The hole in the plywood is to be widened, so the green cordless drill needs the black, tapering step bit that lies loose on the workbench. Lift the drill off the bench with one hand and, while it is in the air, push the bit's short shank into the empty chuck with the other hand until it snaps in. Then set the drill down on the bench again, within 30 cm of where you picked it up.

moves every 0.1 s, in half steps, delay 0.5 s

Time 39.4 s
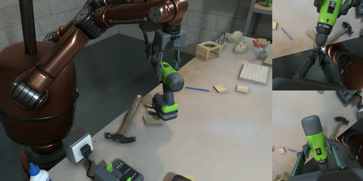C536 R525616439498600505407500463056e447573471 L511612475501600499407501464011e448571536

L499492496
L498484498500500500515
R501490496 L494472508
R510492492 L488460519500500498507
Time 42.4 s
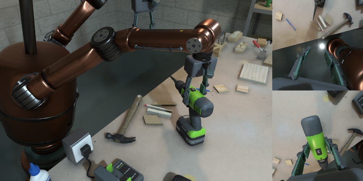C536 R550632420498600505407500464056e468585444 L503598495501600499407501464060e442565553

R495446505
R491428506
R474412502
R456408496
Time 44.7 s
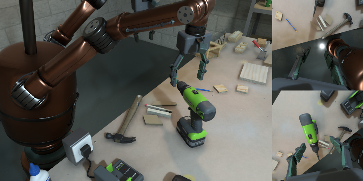C536 R542610420498600505407500463100e462575442 L503598495501600499407501464060e442565553

hold
hold
hold
hold
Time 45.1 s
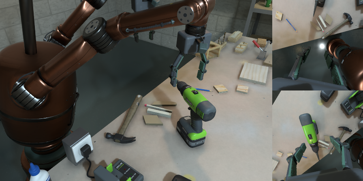C536 R542610420498600505407500463100e462575442 L503598495501600499407501464060e442565553

hold
hold
hold
hold
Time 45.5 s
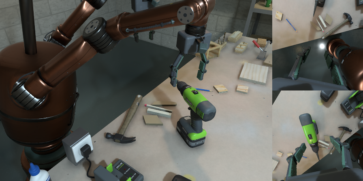C536 R542610420498600505407500463100e462575442 L503598495501600499407501464060e442565553

done
